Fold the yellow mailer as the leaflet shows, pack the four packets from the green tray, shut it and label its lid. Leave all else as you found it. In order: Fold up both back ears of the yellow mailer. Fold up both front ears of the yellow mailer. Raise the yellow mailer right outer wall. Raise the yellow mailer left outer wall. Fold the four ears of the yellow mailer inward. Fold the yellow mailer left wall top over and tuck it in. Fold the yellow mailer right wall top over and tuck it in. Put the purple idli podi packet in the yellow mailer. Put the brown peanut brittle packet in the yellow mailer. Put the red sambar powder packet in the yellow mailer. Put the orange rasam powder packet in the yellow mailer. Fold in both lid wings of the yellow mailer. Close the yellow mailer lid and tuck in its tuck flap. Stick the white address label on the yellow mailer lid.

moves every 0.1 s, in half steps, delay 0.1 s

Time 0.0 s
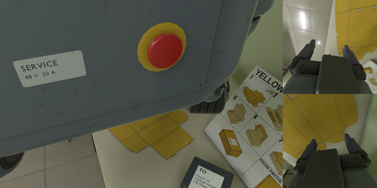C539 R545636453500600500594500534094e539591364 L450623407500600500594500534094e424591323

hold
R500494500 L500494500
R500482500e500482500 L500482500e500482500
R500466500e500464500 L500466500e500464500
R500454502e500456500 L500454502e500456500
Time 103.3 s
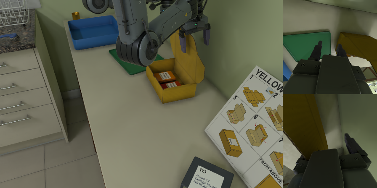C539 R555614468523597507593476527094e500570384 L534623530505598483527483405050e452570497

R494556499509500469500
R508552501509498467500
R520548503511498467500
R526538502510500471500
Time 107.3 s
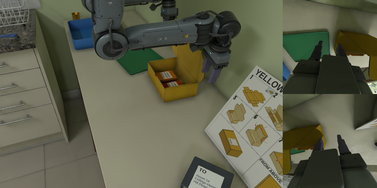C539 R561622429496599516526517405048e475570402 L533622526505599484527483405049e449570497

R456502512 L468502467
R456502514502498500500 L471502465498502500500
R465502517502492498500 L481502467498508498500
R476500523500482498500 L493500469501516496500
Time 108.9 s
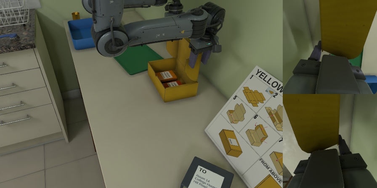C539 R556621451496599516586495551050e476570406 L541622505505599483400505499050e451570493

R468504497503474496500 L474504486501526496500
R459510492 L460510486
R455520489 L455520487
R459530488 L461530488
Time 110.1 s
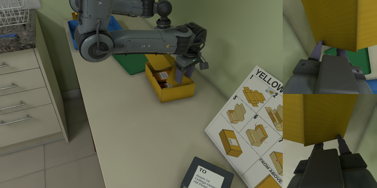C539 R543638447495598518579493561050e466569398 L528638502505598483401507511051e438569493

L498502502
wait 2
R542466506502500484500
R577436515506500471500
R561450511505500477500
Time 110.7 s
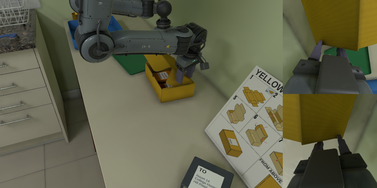C539 R549633448503598519578485560050e469570395 L527638502505598483401507510051e438569493

R519484505e519504483
Re521504483
Re522504485
Re524502487
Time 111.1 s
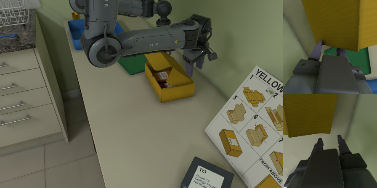C539 R554629449510597521577479560050e473570391 L528638502505598483401507510050e438569493

Re526502486
Re529502484
Re531502484
Re535502481
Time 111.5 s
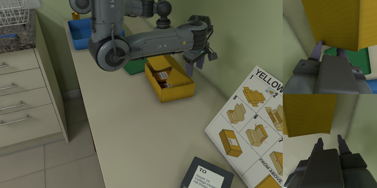C539 R554629449510597521577479560050e480571387 L528638502505598483401507510051e438569493

Re540500476
Re545498472
Re547496469
Re552492465
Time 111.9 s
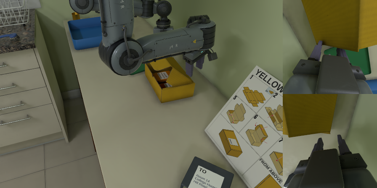C539 R554629449510597521577479560050e490570380 L528638502505598483401507510051e438569493

Re556488462
Re560484460
Re562480461
Re564476461
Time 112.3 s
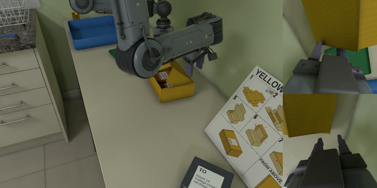C539 R554629449510597521577479560050e503567371 L528638502505598483401507510051e438569493

Re566472463
Re566470467
Re565466471
Re564464475
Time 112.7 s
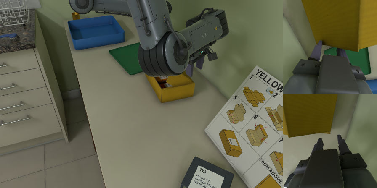C539 R554629449510597521577479560050e517560364 L528638502505598483401507510051e438569493

Re563462481
Re561460485
Re558458488
R499498504504504503540e552462493
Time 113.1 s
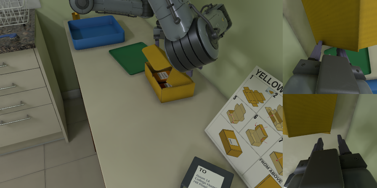C539 R554629449510597521577479560050e530551361 L528638502505598483401507510051e438569493

R506490525515528506540e523482495
R511484546527552512540
R500492555529564522540
R488504555530568531540
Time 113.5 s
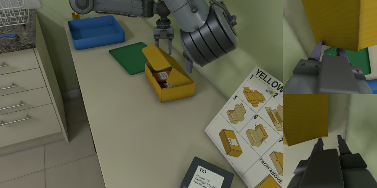C539 R556627456511595531591479534055e531551360 L528638502505598483401507510051e438569493

R484514554527568538532
R484520550522564544500
R485526546515562549500
R485530544512560554500
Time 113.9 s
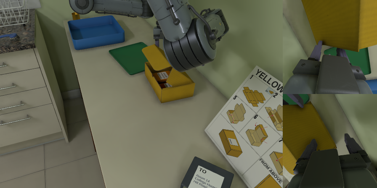C539 R552630467501590544598507483094e523559368 L528638502505598483401507510050e438569493

R485532544512556558500
R486534538510552556500
R489536523505532533500
R491538505501510510500 L500492500
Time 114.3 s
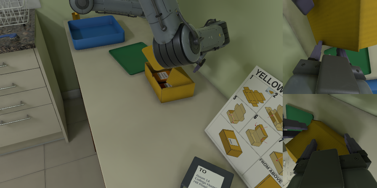C539 R549638476485583554573546449094e519564378 L528638502505598483401507510051e438569493

R490526497 L499448506
R488512496 L497404508
R488506496 L483392491500498500500e481492481
L469406465500496502500e460490496
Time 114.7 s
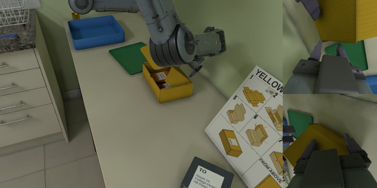C539 R547642476485583554571547448094e518564378 L527624503505598483401507510050e436568489

L449448434500492502500e438488511
L439488408500488502500
L431508395500488502500
L433510395500488502500
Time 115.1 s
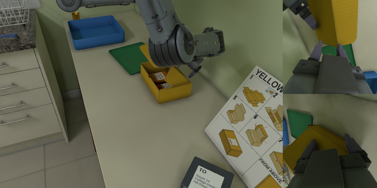C539 R547642476485583554571547448094e518564378 L516615487505599484400505503050e421565497

L435516395498488502500
L441526392496488501500
L457544393497488504500
L474562403497490504500
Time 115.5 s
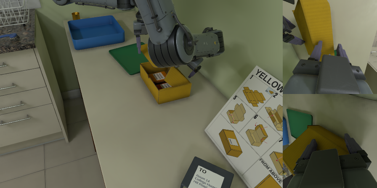C539 R547642476485583554571547448094e518564378 L502620464505599484400504494050e421566516

L492560442498494502500
L503550480
L514540500
L521534505
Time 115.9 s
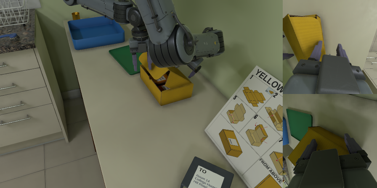C539 R547642476485583554571547448094e518564378 L501631454505599484401503490050e426568516

L527528506
L529524510
L533516511
L533512511
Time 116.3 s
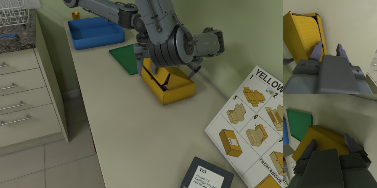C539 R547642476485583554571547448094e518564378 L507637456504599483401503490050e428569511

L529508508
L525508508
R496506499 L515514506
R494514499 L504518503
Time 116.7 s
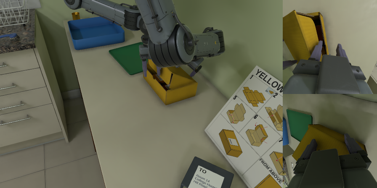C539 R548642476486583554572546448094e518564378 L512639457505598483401503490049e431569509

R492518497 L492520499
R492520497 L490518499
R492520497 L490510499
R493518495 L486500502
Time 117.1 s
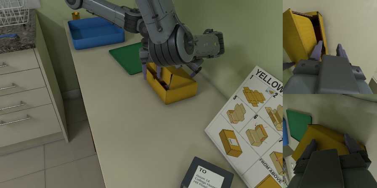C539 R548644476485582555571547448094e518564379 L510643457505598483401503490050e431569510

R493518495 L466472523
R491518495 L453444544
L468434536
L500438516
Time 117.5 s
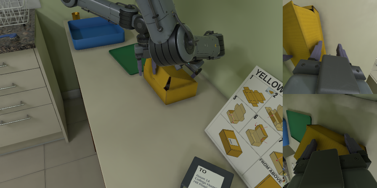C539 R548646476485582555571548448094e518564380 L503635462505598483401503490050e421566513

L531462509
L545496513
L529528508
R497506495 L508548501
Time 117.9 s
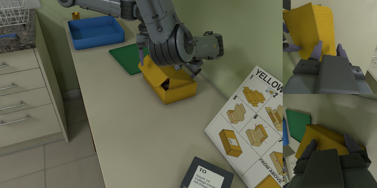C539 R548646476484582555571548448094e518564380 L510630465505598483401503490050e424568508

R502494498 L496552499
R510476501 L494548499
R516450504e520488487 L494542499
R512432498e522486477 L496534499
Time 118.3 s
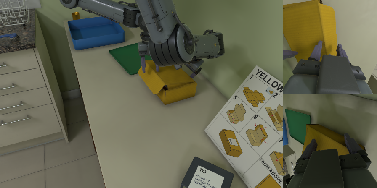C539 R549642476485583554571547448094e520563379 L509641465505598483401503490050e426568510

R505422464 L498526500
R496422435 L498520500
R492440430 L498518500
R494462447 L498518500
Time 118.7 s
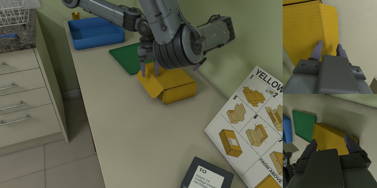C539 R549626467485583554572546448094e520560366 L509644465506598484401504490050e427568512

R495484469 L498518500
R498494490
hold
R500500500
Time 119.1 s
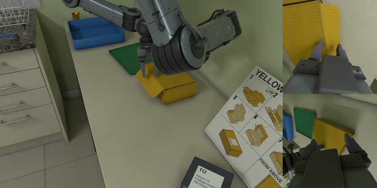C539 R548622462485583554571547448094e519558362 L509644465506598484401505490049e427568512

hold
hold
hold
hold
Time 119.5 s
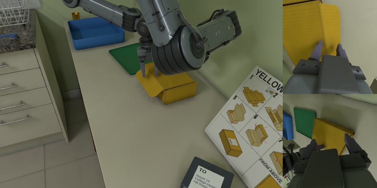C539 R548623462485583554571547448094e519559362 L509644465506598484401505490049e427568512

hold
hold
R502532539500490500500 L485468492499498504500
R501564575500482500500 L469424479499494506500
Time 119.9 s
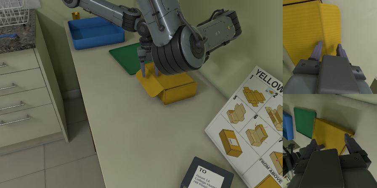C539 R548623462484583553572547448094e521560366 L509644464506599484401504489050e426568513

R495580576502484500500 L443418461497488504500
R490584543500488500500 L420452442497484504500
R488560512 L419516444497486504500
R494524501 L441568463500492502500
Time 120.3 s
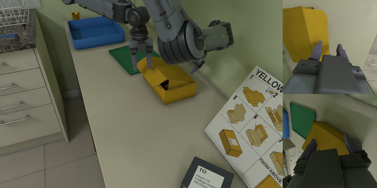C539 R547641476478583552577547457094e523562380 L495631455505598483402502480050e423566522

R498506498 L467576479500496502500
L484560487
L493536495
L498514500
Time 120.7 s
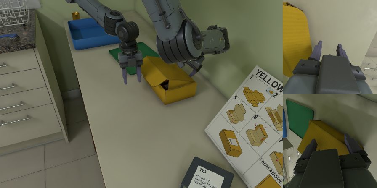C539 R546642475478583552577547457094e523562380 L488646451505599484403501477050e425567522

hold
hold
R498496498 L518492488501500496500
R498494498 L535484479
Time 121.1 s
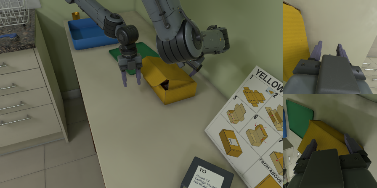C539 R546642476478583552577547457094e522562380 L490646450506599484403502477050e426567522

R500496498 L539488482
R498498500 L530496490500500498500
L516502500
L508502501
